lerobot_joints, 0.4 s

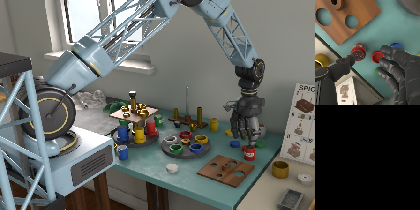R joints 26 52 11 88 -14 41 -59, 769 -245 86, 0 -1 -100, 64 77 -1, 54, tips 0 -40 177, 30 36 178, 0 37 178, -30 36 178. Torso joints 568. Camera -401 -733 713, 73 58 -36, 61 -79 -5
{"j1.pos": 26.1, "j2.pos": 52.1, "j3.pos": 10.8, "j4.pos": 87.8, "j5.pos": -13.5, "j6.pos": 41.5, "j7.pos": -59.2, "grip.pos": 35, "thumb_x.pos": 0.0, "thumb_y.pos": -40.2, "thumb_z.pos": 176.5, "index_x.pos": 30.3, "index_y.pos": 36.4, "index_z.pos": 177.9, "middle_x.pos": 0.0, "middle_y.pos": 36.7, "middle_z.pos": 177.9, "ring_x.pos": -30.3, "ring_y.pos": 36.1, "ring_z.pos": 178.4, "t1.pos": 567.6}

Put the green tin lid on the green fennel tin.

{"j1.pos": 28.3, "j2.pos": 52.7, "j3.pos": 10.8, "j4.pos": 89.4, "j5.pos": -13.8, "j6.pos": 39.3, "j7.pos": -60.9, "grip.pos": 34, "thumb_x.pos": 0.0, "thumb_y.pos": -38.6, "thumb_z.pos": 176.2, "index_x.pos": 30.3, "index_y.pos": 35.7, "index_z.pos": 178.1, "middle_x.pos": 0.0, "middle_y.pos": 36.9, "middle_z.pos": 178.5, "ring_x.pos": -30.3, "ring_y.pos": 36.0, "ring_z.pos": 178.5, "t1.pos": 567.9}
